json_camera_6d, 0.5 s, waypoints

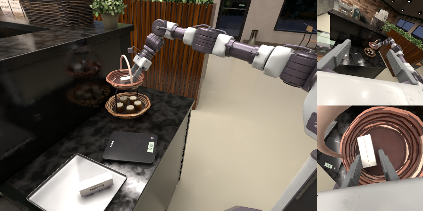R -150 -135 927, -57 80 20, -44 -51 74, 44. L 270 -66 208, -76 -32 57, 64 -55 54, 104. Camera 604, 3 -83 -55
{"right": {"position": [-0.150, -0.135, 0.927], "rotation": [-0.690, -0.334, -0.643, -0.444, -0.506, 0.740], "gripper": 0.044}, "left": {"position": [0.270, -0.066, 0.208], "rotation": [-0.145, -0.771, -0.620, 0.637, -0.552, 0.538], "gripper": 0.104}}

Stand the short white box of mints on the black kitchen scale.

{"right": {"position": [-0.150, -0.132, 0.928], "rotation": [-0.689, -0.336, -0.642, -0.442, -0.506, 0.740], "gripper": 0.044}, "left": {"position": [0.271, -0.066, 0.209], "rotation": [-0.143, -0.772, -0.620, 0.637, -0.551, 0.539], "gripper": 0.104}}
